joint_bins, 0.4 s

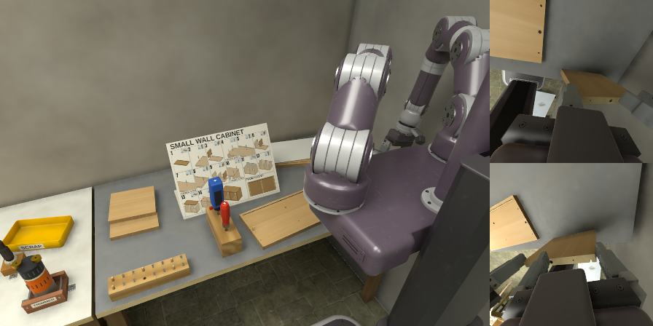R joints 33 37 39 92 31 23 -61, 351 -327 984, 0 25 -97, -4 -97 -25, 92. L joints -48 46 36 77 53 12 6, 332 -175 968, 1 -27 -96, 14 -95 27, 0. Torso joints 905. Base. Camera -336 556 1659, 76 -31 -57, -39 -92 -2

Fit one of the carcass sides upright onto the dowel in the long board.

132 122 134 133 131 124 120 244 123 120 139 127 138 125 122 0 128 128 128 128
